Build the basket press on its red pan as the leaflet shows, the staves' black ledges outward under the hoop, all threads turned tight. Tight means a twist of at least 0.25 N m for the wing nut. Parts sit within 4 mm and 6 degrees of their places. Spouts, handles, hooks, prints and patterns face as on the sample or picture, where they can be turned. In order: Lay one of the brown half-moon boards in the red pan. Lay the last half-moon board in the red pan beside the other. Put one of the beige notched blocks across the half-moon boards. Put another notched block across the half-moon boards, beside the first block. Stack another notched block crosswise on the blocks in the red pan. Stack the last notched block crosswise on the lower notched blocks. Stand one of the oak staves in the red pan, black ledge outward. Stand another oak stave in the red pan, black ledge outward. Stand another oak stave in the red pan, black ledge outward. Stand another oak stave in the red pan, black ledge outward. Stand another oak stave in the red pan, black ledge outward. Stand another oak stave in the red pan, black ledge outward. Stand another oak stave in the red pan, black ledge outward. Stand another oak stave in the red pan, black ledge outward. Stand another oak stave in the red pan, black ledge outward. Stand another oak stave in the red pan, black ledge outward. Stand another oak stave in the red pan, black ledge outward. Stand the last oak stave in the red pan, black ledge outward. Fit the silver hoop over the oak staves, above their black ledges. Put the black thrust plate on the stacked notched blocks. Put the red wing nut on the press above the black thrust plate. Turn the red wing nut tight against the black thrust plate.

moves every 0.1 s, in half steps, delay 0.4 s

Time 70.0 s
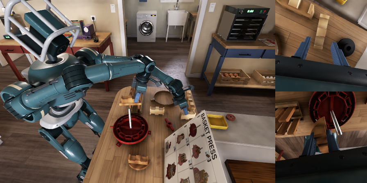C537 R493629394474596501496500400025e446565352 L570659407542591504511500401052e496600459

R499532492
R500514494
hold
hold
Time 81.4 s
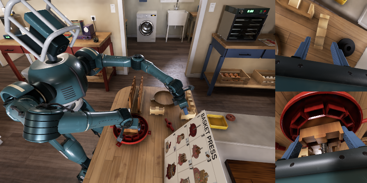C537 R484665376505591542401500512093e435573312 L570659407542591504511500401052e496600459

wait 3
R500500500500500500512 L499506503
L499514503
R500492500 L499528503499500498500
R500480500 L499536503
R498466501 L499542503
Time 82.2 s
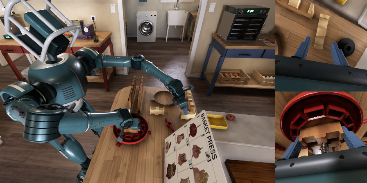C537 R484665376505591542401500512093e435574312 L570659407542591504511500401052e496600459

R497456499 L500540500
R494456489500498500500 L499530498
R488462477498496501500 L500520500500500500460
R477462459494490500500
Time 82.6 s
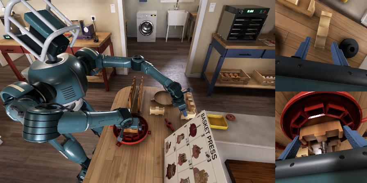C537 R484663376505591542401500512105e434573312 L570665407542590504511499401052e496603460

R468458443487482500500 L500502500
R455454425481472500500
R447450408477464500500
R445450401476460498500e431484458
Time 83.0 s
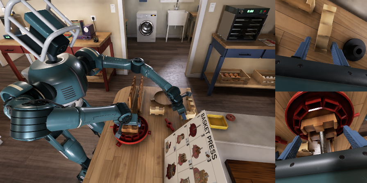C537 R482654374504591541401500510105e430568309 L570672407543590504511499401051e496606459

R443452397473458495500e423494455
R442454393472458493500e419500456
R444454392474460492500e412512452
R447460395478464491500
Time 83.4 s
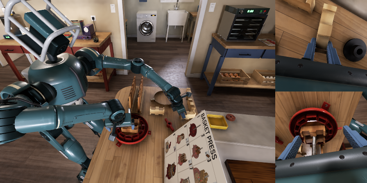C537 R473643358498596530400501490105e418561302 L570672407543590504511499401026e496606458

R450466405480468492500e416528463
R458478419486480496500e428536468
R465490436493490498500e444534477
R477502457
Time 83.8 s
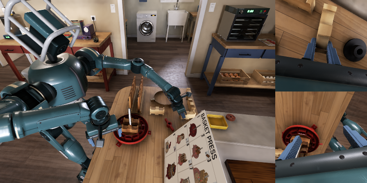C537 R460633335497599510408501460105e400562292 L570672407542590504511499401026e496606458

R488510479
R496510493
R499504498
hold
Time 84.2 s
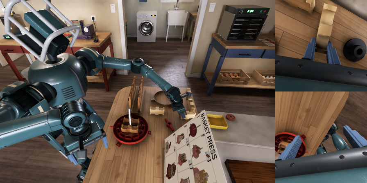C537 R451628318500600501416501445105e383569285 L570672407542590504511499401026e496606458

hold
L500488500
L497472499
L490452497499498498500
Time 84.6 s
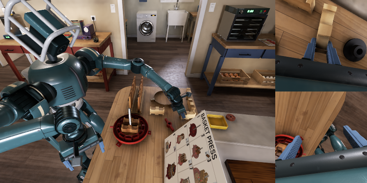C537 R449629315500600500417500445105e381571284 L570672407542590504511499401026e496606458

L479438494499496498500
L456426488500490500500
L430420482501484502500
L414420477502474499500
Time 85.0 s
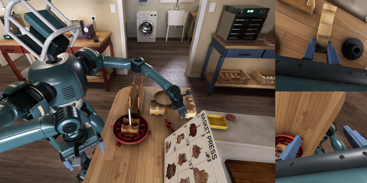C537 R449629315500600500417500445105e381570284 L569668407543590504511499401026e496605459

L404424478502466499500
L396428474501462502500
L394432473501458502500
L391436472500458500500
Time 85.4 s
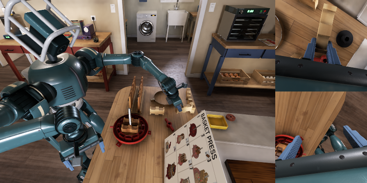C537 R449629315500600500417500445105e381570284 L558652404542590508521499402026e496596464

L391440472500458500500e490454459
L388440471501458502500e479426452
L387440471501458502500e467404448
L384444470501458502500e454398446
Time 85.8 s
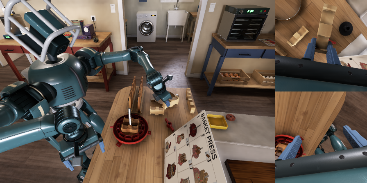C537 R449629315500600500417500445105e381570284 L535636399538590520548499412026e496587462

L381450469501458502500e442400442
L380456465500458500500e437414439
L380464463500458500500e437432441
L387486461501460502500e451462443
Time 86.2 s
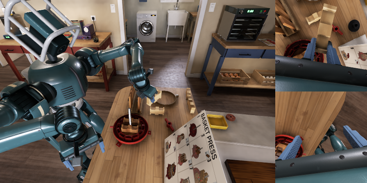C537 R449629315500600500417500445105e381570284 L511623393530590531573499432026e491572452

L400508460499464503500e466488444
L424538465498468501500
L450564471500472500500
L479590476501476502500
